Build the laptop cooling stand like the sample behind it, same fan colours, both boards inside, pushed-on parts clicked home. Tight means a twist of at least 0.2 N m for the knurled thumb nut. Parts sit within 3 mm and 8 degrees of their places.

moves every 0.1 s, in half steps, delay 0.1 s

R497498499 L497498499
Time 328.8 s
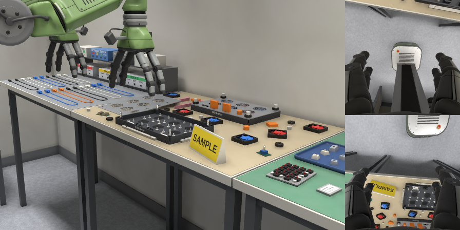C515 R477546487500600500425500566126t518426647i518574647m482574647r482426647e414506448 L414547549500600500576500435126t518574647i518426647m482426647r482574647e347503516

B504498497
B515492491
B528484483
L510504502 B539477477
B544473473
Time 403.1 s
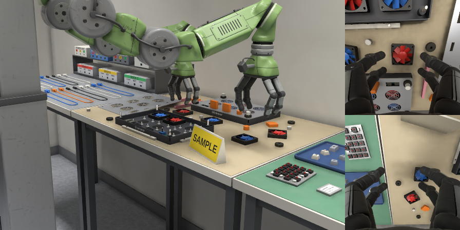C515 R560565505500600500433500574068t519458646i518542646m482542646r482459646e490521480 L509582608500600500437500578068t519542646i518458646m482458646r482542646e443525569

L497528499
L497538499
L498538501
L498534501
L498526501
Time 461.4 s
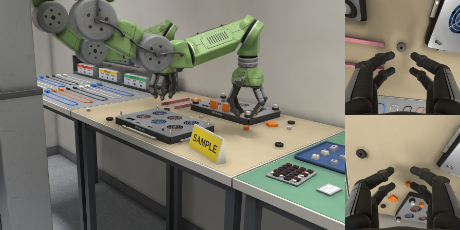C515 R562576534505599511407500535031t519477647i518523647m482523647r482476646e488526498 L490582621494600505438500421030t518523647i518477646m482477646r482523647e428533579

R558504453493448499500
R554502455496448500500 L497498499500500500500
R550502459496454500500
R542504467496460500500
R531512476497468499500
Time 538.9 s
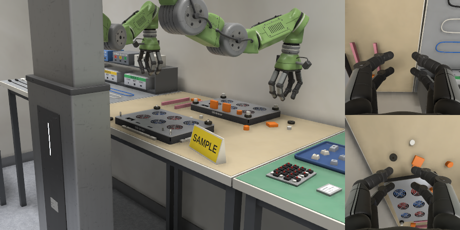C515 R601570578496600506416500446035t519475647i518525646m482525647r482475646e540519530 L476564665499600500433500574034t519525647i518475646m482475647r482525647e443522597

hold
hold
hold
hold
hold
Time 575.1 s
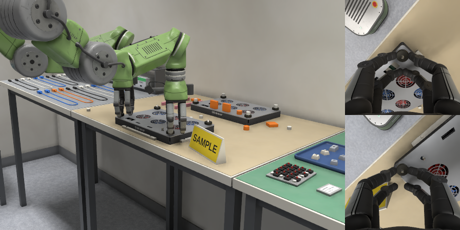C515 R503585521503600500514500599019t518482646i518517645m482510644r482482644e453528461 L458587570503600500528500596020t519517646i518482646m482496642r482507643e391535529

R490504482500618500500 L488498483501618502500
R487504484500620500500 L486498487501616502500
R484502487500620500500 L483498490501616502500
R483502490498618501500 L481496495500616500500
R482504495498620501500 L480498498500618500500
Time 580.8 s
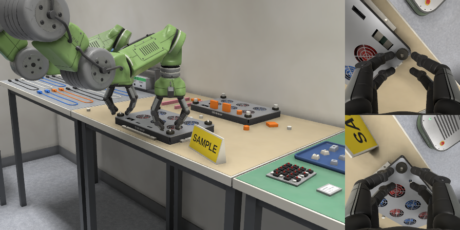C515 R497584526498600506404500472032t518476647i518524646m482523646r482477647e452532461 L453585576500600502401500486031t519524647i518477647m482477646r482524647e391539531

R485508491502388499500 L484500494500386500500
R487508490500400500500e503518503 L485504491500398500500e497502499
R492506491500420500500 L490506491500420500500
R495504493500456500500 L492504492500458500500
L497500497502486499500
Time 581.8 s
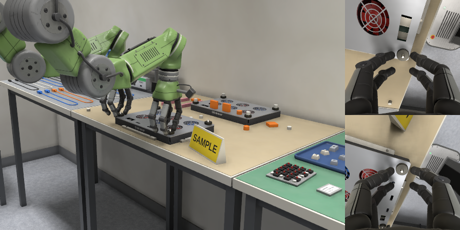C515 R495585524494600504451500413026t518479647i518521647m482521647r482474647e452536461 L450586574498600502441500419025t519520647i518479647m482479647r482521647e390540530

R499500498t500505500i500495500m500495500 Lt500499500i500506500m500506500r500495500
Rt501500500i500495500m500496500 Lt500497499i500504499m500503499r500498499
Rt500505498i500494498m500494498r500508498 Lt500491497i500511496m500510497r500491497
Rt500510496i500487495m500488495r500516495 Lt500486494i500518492m500516493r500485493
Rt500515494i500481492m500483492r500522492 Lt500484493i500520491m500517492r500484493
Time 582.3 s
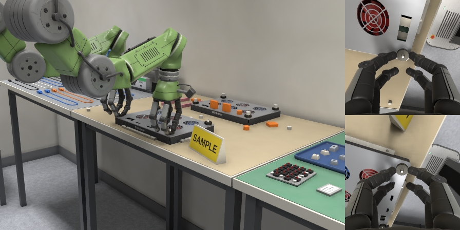C515 R495585524494600504451500413021t518482646i518518646m482512645r482474647e452536461 L450586574498600502441500420020t519518647i518482647m482490644r482510644e390540530

Rm500487494r500522492 Lt500483494i500521491m500512495r500488495
Rt500512495i500481492m500494497 Lt500484494
R498500496500508500500m500499500 L502498499500510500500m500507497
R502500499500538500500t500510496 L503498503500540500500
R505502502500570500500i500480492 L509498505500572500500
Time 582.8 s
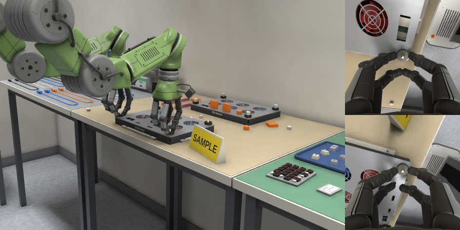C515 R495585525495600504441500419012t518488644i518516645m482500640r482484644e452535461 L450586575498600502431500428019t519518647i518482646m482494642r482506642e390540530

R509504505501596502500t500507498i500485495m500501501r500509497 L511498506500596500500
R512504508501612502500 L515498504500610500500
R515506504500618500500t500509497i500485494m500496499r500505499 L518498501500616500500
R515506500498618501500t500509497i500483493m500495498r500507498 L519498498500618500500
R516506497498618501500 L517498495500618500500
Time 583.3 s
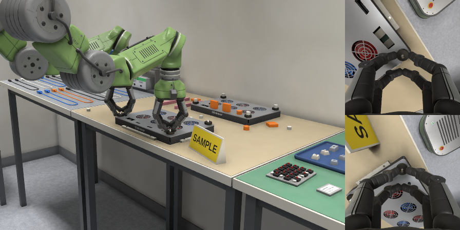C515 R499585526501600506400500503010t518488644i518514645m482503641r482490642e452533462 L454586576500600503401500516019t519518647i518482646m482494642r482506642e392538531

R517506493496618502500 L516498491500618500500
R515506489497620503500e507492506 L514498487500618500500
R513506486497620503500e506494504 L511498484500616500500e502494499
R510506483498618501500e502494499 L508498483500616500500e501498497
R505506481500618500500 L503498481500618500500
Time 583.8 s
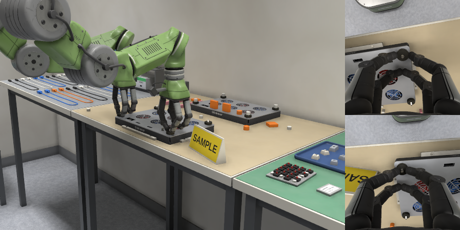C515 R502585524502600501454500589010t518488645i518514645m482503641r482491643e454530463 L458586573503600500467500594019t519518647i518482646m482494642r482506642e393536531

R502506480500620500500i500484494m500496498r500505498 L500498480500618500500
R499506478500620500500 L497498482502618499500
R495506478500618500500t501508497i500485494m500497499r500504498 L493498483502618499500
R491506480499618498500t501507497 L489498485501618502500
R488506483499620498500i500486494m500498499r500503499 L487498486501618502500
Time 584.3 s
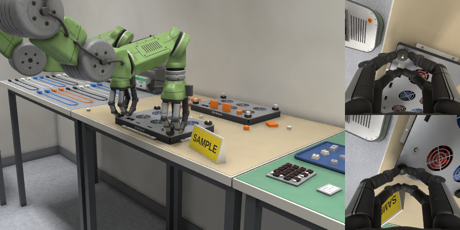C515 R503585520502600499547500588010t518488645i518514645m482503642r482491643e453527461 L457586569503600498559500581019t519517647i518482646m482494642r482506642e391535529

R485506485500620500500i500487495 L484498489500616500500
R482506488500618500500i500486495 L482498495500616500500
R482506493498618501500t500508497i500485494m500496498r500504498e493494494 L481498497500618500500
R479506496498620501500 L483498501501618502500
R480506500500620500500 L483498505503618501500
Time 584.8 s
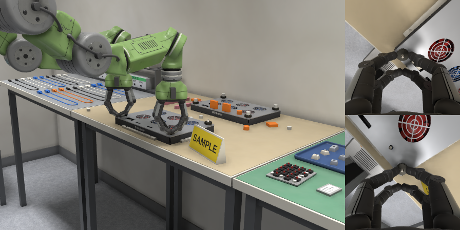C515 R498585518500600498600500491010t518488645i518514645m482503641r482491643e451523459 L453586567499600497597500477019t519517647i518482646m482494642r482506642e388531528

R480506504500618500500 L484498509502618499500
R483506507498614501500 L487498510500614500500
R486506508498602501500 L491498510500600500500
R490506507498580501500 L493498509500578500500
R493506503498544501500 L498498505500544500500
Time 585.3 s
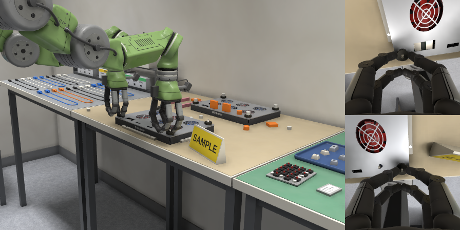C515 R495585520498600499552500415010t518488645i518514645m482503641r482491643e450519459 L449587570498600499540500408019t519518647i518482646m482494642r482506642e387528527

R496506500501516502500
hold
hold
R499500498500500500500
hold
hold
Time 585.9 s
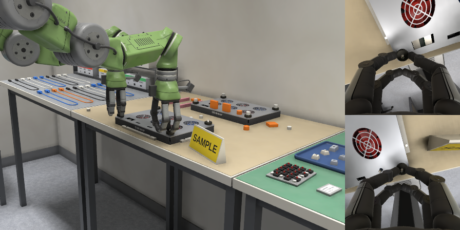C515 R495585520498600500546501411010t518488645i518514645m482503642r482491643e450518458 L449587570497600499534500406019t519518647i518482646m482494642r482506642e387527528

hold
Rt500508497i500487495m500497499 Lt500488496i500516494m500506498r500494498
Rt500503498i500492496m500503501r500499500 Lt500496498i500506498m500502499r500498499
Rt500495501i500502500m500512504r500492503 Lt500501500i500499500m500499500r500501500
Rt500490502i500509501m500519505r500487504 Lt500501500i500499500m500499500r500501500
Rt500489502i500511502m500517504 L499498498t500502500i500498500m500498500r500502500
Rt500488502 Lt500502500i500498500m500498500r500502500
Ri500504501r500497501 Lt500505500i500495500m500492501r500508501
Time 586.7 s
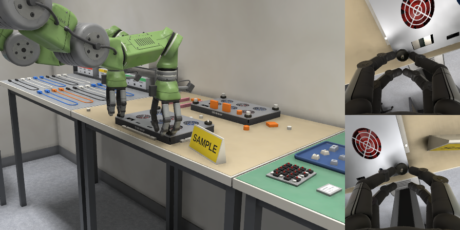C515 R495585520498600500546501411030t518477647i518523647m482522647r482478646e450519458 L450586570498600499534500406025t519521647i518479647m482492643r482509643e387527528

Rt500499500i500501500r500498500 Lt500503500i500496500m500489503r500511503
Li500498500m500488503r500511503
Rt500502500 Lr500508503
R499496498500494500500 L499498498500494500500m500495501r500505501
R500494496498468501500 L500496496500468500500m500497501r500503501
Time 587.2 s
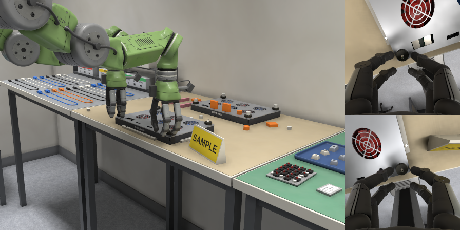C515 R495585520498600499547501412032t518476647i518524647m482523647r482477647e450518458 L450586570498600499535500406032t519524647i518476647m482479646r482521646e387527528

R503490492498436501500 L503492492500438500500
R509488490500408500500 L506494489500410500500
R513488490500392500500 L510496487500392500500m500499500r500501500
R514492492500386500500 L513498490500384500500
R515496495500382500500 L517498493500382500500
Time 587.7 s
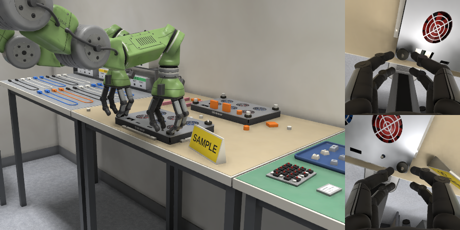C515 R497583518499600497597500474031t518476647i518524647m482523647r482476646e450520459 L452585568499600497592500461032t519524647i518476647m482477646r482523647e388530528

R516498497500382500500e506522504 L516500497500382500500e508506503
R517498504500382500500 L514500498500382500500
R514500507500382500500 L514498503500382500500
R513498510500382500500 L514496507502382499500
R509500511500382500500 L511500510501382497500
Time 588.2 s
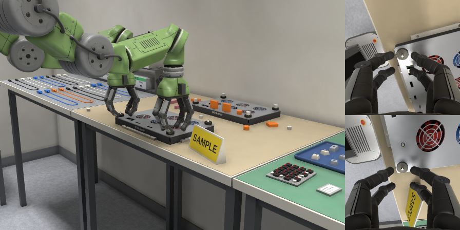C515 R502583519502600498569500572031t518476647i518524647m482523647r482476646e452525460 L456585568501600498578500562032t519524647i518476647m482477646r482524647e391532529

R507500512500384500500 L510500513499382498500
R505500515502384499500 L506498515499382498500
R501498517502382499500 L502498514500382500500
R494498516500382500500 L498500516500384500500
R491498515500382500500 L494500516500384500500
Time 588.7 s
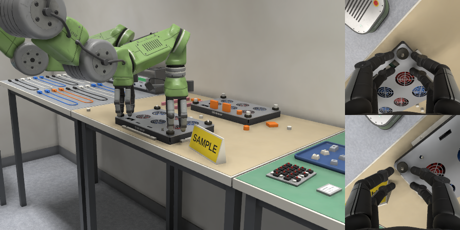C515 R503583523503600501480500598031t518476647i518524647m482523647r482476646e453527462 L458585572503600500493500600032t519524647i518476647m482477646r482524647e392535530

R488500514501382497500 L491498515500382500500
R487500510503382497500 L488498512500382500500
R483500507504382498500 L485498511500382500500
R482498503504384498500 L483498507499382498500
R483500501504384498500 L484498503499382498500
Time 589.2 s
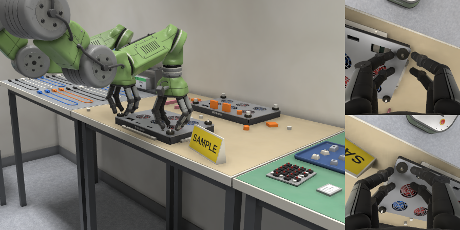C515 R499583526501600505402500519031t518476647i518524647m482523647r482476646e453531462 L455585576501600502405500532032t519524647i518476647m482477646r482524647e392537531

R481506497504382500500 L482500499500384500500
R484508494503382501500 L481500497500384500500
R485508491500386500500 L482500495500384500500
R487508490500396500500 L485502491500396500500
R491508489500414500500 L489506490500416500500
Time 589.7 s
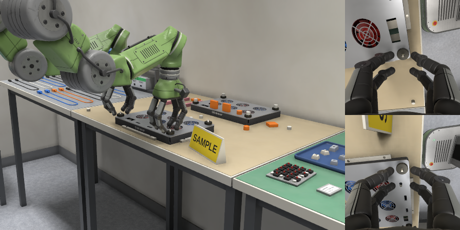C515 R495585525495600505433500426031t518476647i518524647m482523647r482476646e452534461 L451586575498600502424500435032t519524647i518476647m482477646r482524647e390540530

R495504493499450498500e501514502 L493504494500450500500e497502499
hold
R497500499500498500500r500502500
Rr500503500 L497500499500500500500
hold
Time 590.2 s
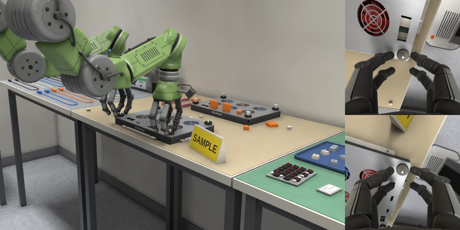C515 R495586524494600503451500413031t518476647i518524647m482523647r482474647e452535461 L450586574498600501440500420032t519524647i518476647m482477646r482524647e390540530

Rr500504500 L499498498
Rt500503500i500497500m500497500r500502499 L499498498t500496500i500503500m500502500r500497500
Rt500505500i500495500m500495500r500501499 Lt500494500i500505500m500505500r500495500
R497500497t500505500i500495500m500495500 L497500497t500494500i500505500r500495500
Rt500505500i500495500m500495500r500501500 Lt500499500i500506500m500505500r500495500
Rt500502499i500496499m500497499r500504499 Lt500500499i500502500m500505500r500495500
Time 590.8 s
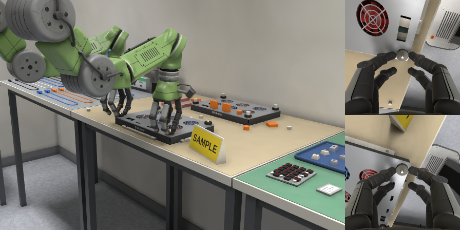C515 R495586524494600503451500413023t518481647i518519647m482518647r482474647e452535461 L450586574498600501440500420023t519519647i518480647m482481646r482518647e390540530

Rt500508497i500490496m500490496r500513497 Lt500493498i500508497m500506498r500494498
Rt500513495i500483493m500484493r500520494 Lt500487496i500515494m500512495r500488495
Rt500513494i500481492m500484493r500522492 Lt500484494i500521491m500516492r500484492
Rt500512495m500490496r500522492 Li500520492m500513494r500487494
Rt500510496m500497499 Lt500484494i500521492m500508497
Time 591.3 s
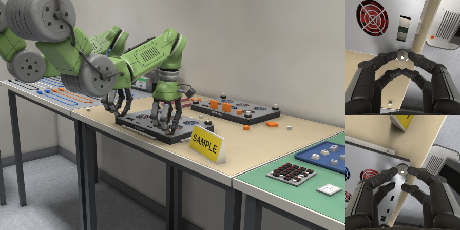C515 R495585524495600503451500413014t518487644i518517646m482501640r482475647e452535461 L450586574498600501440500420019t519517647i518482646m482494642r482506642e390540530

R497502497500504500500t500506498i500484494m500502501r500519494 L500500500500506500500
R500504500501530502500t500503499i500487496m500503502r500518494 L502500504500532500500
R504504505501562502500t500504499i500486495m500501501r500518494 L505500507502564499500
R509504505501592502500t500505498i500485494m500499500r500516494 L511500506502592499500
R511504506501610502500t500506498i500485494m500498499 L516500506501610502500
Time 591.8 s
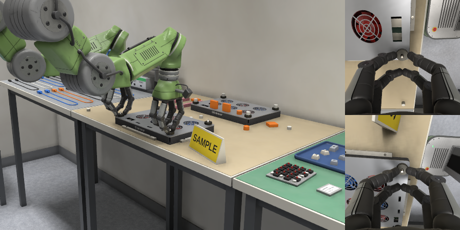C515 R496585525496600505420500440010t518488644i518514645m482503641r482490642e452534461 L451586575499600502413501451018t519516647i518482646m482494642r482506642e390539530

R515504504500616500500 L517500504501616502500
R516504502498618501500 L517502499500616500500
R516506497498618501500 L517502495500618500500
R517506495496620502500 L517500493500618500500
R516506491496620502500e507492506 L514500487500618500500
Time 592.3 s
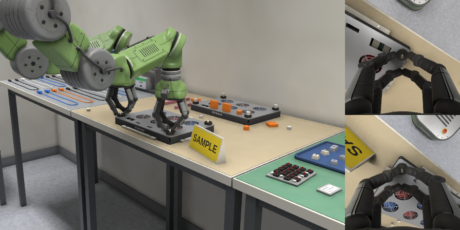C515 R500585526502600504408500540010t518488644i518514645m482503641r482490642e453531462 L456586575502600502415500552018t519516647i518482646m482494642r482506642e392537531

R514506487497618503500e506498504 L513502484502618499500
R511506484499618503500e502494499 L509502481502618499500t499490496i500514495m500501500r500499500e500498496
R507506482498620501500 L503506481501616502500t500498499i500506498m500496502r500503502
R504506479500620500500 L500506480501616502500t500497499i500507498m500498501r500501501
R499504478500618500500 L497506482500618500500t500496499i500508497m500501500r500499500
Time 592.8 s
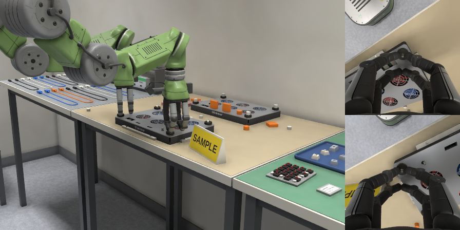C515 R503585523503600500491500600010t518488644i518514645m482503641r482490642e453529462 L458585571502600500504500600010t519512645i518486645m482492643r482508643e392535530

R496504480500618500500 L492506482500618500500
R492506482500618500500 L490506482500618500500m500501500
R488506483500618500500 L487506486500618500500t500498499i500506498m500498500r500501500
R485504485498620501500 L484506489498618501500t500499500i500504499m500496501r500503501
R482504488498620501500e492494492 L482506493498618501500t499500500i500503499m500495501r500505501
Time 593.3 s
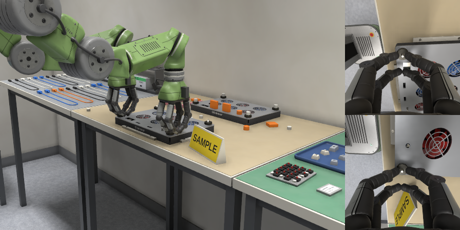C515 R501585518501600498583500556010t518488644i518514645m482503641r482490642e452525460 L456585568501600498590500544010t519511645i518485645m482491644r482508643e390533529

R482504493500618500500 L481506495500618500500t500499500i500504499m500498501r500502501
R481506495500618500500 L480506500500616500500t500497499i500507498m500503499r500498499
R480504500498618501500 L481506502498616501500t500495498i500511496m500507497r500493497
R480504504498620501500 L483506505498618501500
R483504507498616501500 L484506509498616501500r500496499
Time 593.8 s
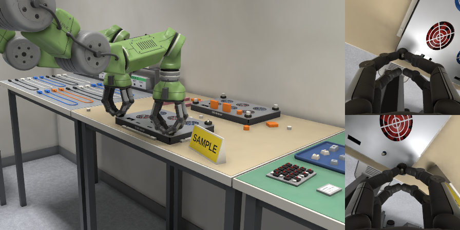C515 R497585518499600498589500454010t518488644i518514645m482503641r482490642e450522459 L451586568499600498582500443010t518511645i518485645m482493642r482507642e388530527

R486504508500604500500 L489506509499604503500i500510497m500501500r500499500
R488504507500586500500 L491506508501586502500
R493504505498552501500 L493506505500550500500t500496499i500509497
R496506502498522501500 L496506500498518501500t500497499i500508497m500500501r500501500
Li500507498m500499501r500501501
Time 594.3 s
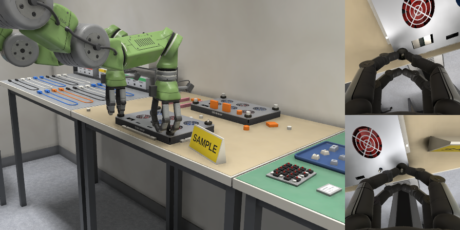C515 R495585520498600499547500412010t517487644i518514645m482503641r482490642e450519459 L449586570499600500534500406009t519511645i518486645m482492643r482507643e387528527

R497506499 Lt500498499i500506498m500498500r500502501
R500500500500500500500 L500500500500500500500t500499500i500505499m500498500r500502501
hold
hold
hold
R499500498 L499500498500500500500
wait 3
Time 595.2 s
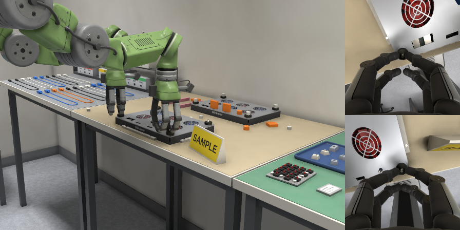C515 R495585520498600499547500411010t518487645i518513645m482503641r482490642e450519459 L449585570499600499533500406009t519512645i518486646m482490644r482509644e387528527

Rt501507497
Rt501505497i500489495m500500499r500502499 Lt500500499i500503499m500498501r500502501
Rt501499500i500498499m500508503r500495502 Lt500505501i500497500m500493502r500507502
Rt501492502i500507501m500517505r500488504 Lt500510502i500492501m500488503r500512503
Rt501490502i500510502m500518505r500487504 Lt500511502i500490501m500488502r500512502
Rt500488503i500511502m500513503 Lt500511501
Ri500506501 Lt500504500
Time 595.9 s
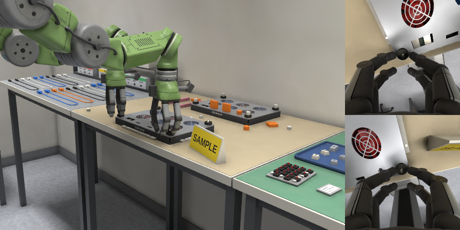C515 R495585520498600499546500411028t519478646i518521646m482521646r482479646e450519459 L450586570498600499533500406029t519523647i518478646m482478646r482522647e387528527

Rt500498500
Rt500501499 Lt500499500
R499496498500486500500 L500496496501482502500
R500494496497462499500t500501500 L501494493503456503500
R503496492497440499500 L504494489503432503500
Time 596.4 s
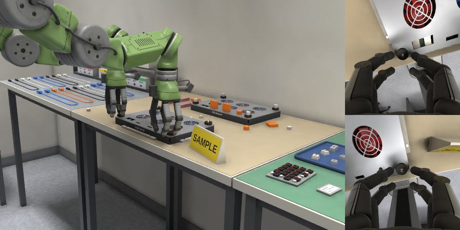C515 R495585520499600498557499418031t518476646i518524647m482523646r482477646e450519459 L450585570497600500547501412031t519524647i518476646m482476647r482523647e387528527

R505500491497424499500 L508498488500414500500
R507502491499416498500 L510502489500404500500
R510502493500414500500 L511504491500402500500
R510506493500420500500 L513504494500410500500
R509508496500430500500 L509508496499422498500
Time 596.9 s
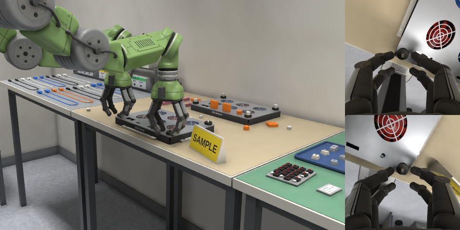C515 R497586518501600497597498476031t518477646i518524647m482523646r482477646e450522458 L453586567497600498597502474031t519524647i518476646m482476647r482523647e389531528

R506506498500452500500 L506508498499446498500
R502502499500478500500 L502504499500474500500
R499500498
hold
hold
hold
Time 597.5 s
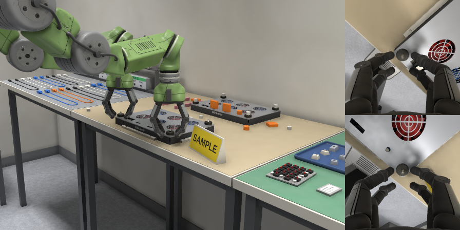C515 R498587518502600497600498498031t518477646i518524647m482523646r482477646e450523458 L454587567498600497600502499031t519524647i518476646m482476647r482523647e390532528

R500500500
R502502499
hold
R499500498 Lt499500500
hold
Ri500499500 Lt499499500r500499500
Ri500495500m500495500r500504500 Lt500495500i500505500m500505500r500495500
R498500501
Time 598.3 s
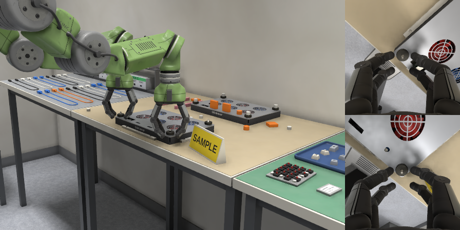C515 R499587518502600497600498498031t518476647i518522647m482522647r482478646e450523458 L454587567498600497600502499029t518522647i518477646m482477647r482522647e390532528

R496500502i500495500m500495500r500504500 Lt501495500m500505500r500495500
Ri500495500m500495500r500504500 L497500499t500495500i500505500m500505500r500495500
Ri500499500m500495500r500504500 Lt501500500i500501500m500505500r500495500
Rm500495500r500504500 Lt500501500i500499500m500505500r500495500
R497500499m500495500r500504500 Lm500505500r500495500
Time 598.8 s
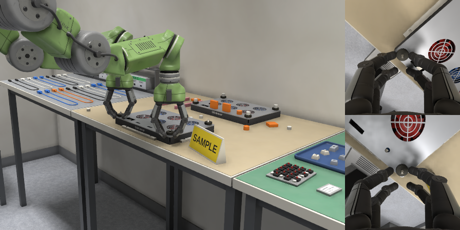C515 R499587518502600497600498498028t518476647i518519647m482515647r482483646e450523458 L454587567498600497600502499023t519519647i518480647m482484647r482515647e390532528

Rm500495500r500504500 Lm500505500r500495500
Rm500495500r500504500 Lm500505500r500494500
Rm500495500r500504500 Li500501500m500505500r500494500
R497500499500506500500m500495500r500504500 L497500499500506500500m500505500r500494500
R497500499500516500500m500495500r500504500 L496500500500516500500m500505500
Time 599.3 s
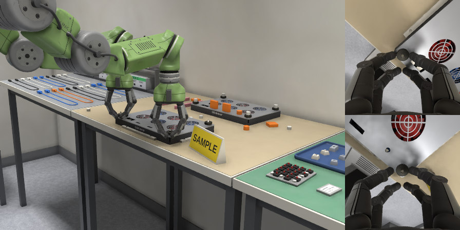C515 R498587518502600497600498497028t518476647i518520647m482507647r482490646e450523458 L454587567498600497600502497024t518520647i518480647m482492647r482507647e390532528

R496500500500524500500r500505500 L496500500500524500500t500491497i500512496m500511495r500489494
R494500501500532500500t500501500r500505500 L494500501500530500500t500478491i500530486m500527483r500472482
R494500502500534500500t501503499i500498499m500497498r500502499e501502502 L494500501500534500500t500468482i500542473m500540468r500460467
R494500502500536500500t501517494i500479491m500478488r500520489 L494498501500536500500t500467481i500544471m500541466r500459465
R495500504500536500500t501530487i500463480m500463474r500535475 L494498501500536500500t500467480r500458465
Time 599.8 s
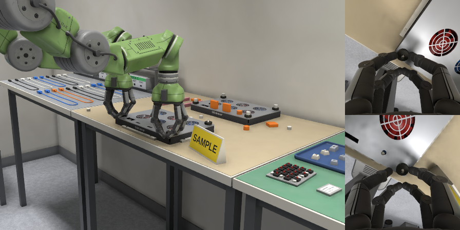C515 R497587517501600496596498471029t517474647i518519646m482504646r482493646e450522458 L452587567498600498595502470018t519517646i518483645m482495645r482504645e389531528

R497498508502538499500t502537481i500454470m500457464r500542466 L494500502500534500500t499467481r500459466
R496498511502534499500i500457472 L494506501498532501500t499474485i500540473m500540468r500459467
R498496516504530498500t503531483i500459473m500458464r500542466 L494506501498530501500t498473484i500541472m500541467r500459466
R502490525505522496500t502522488i500466477 L496506500498520501500
R508488529i500471480m500458465r500544466 L497506499498510501500
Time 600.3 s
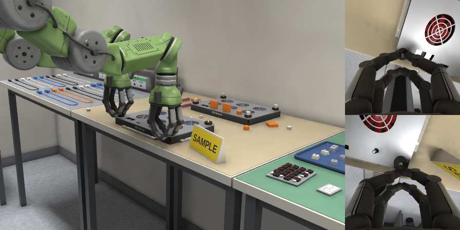C515 R495588515499600495585498447000t517492641i518503640m482503646r482494645e449521457 L451586568498600500585502447010t520512644i518485645m482495645r482504645e388530528

hold
hold
Rt502519489i500469478r500544465 L500506500498502501500
L498506501498512501500
L497506503498524501500
L495506504496534502500
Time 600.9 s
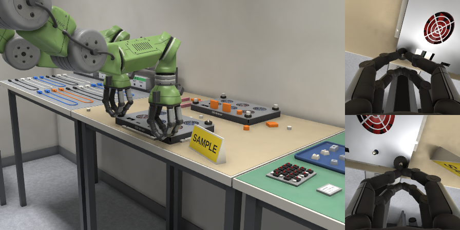C515 R495588515500600495584497446000t516493641i518503641m482503646r482494646e449521457 L451586568498600500581502442010t520512644i518485645m482495645r482504645e388530528

L495506504497538503500
L495506504499536503500
L497506503498530501500
L497506503498520501500
hold
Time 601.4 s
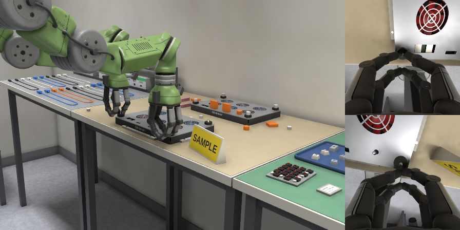C515 R494588515500600495584497446000t516493641i518503641m482503646r482494646e449521458 L450586569497600501564502423010t520511644i518485645m482495645r482504645e388529527

hold
L501508506498512501500
L501508508498526501500
L500508509498534501500
L500508509498538501500
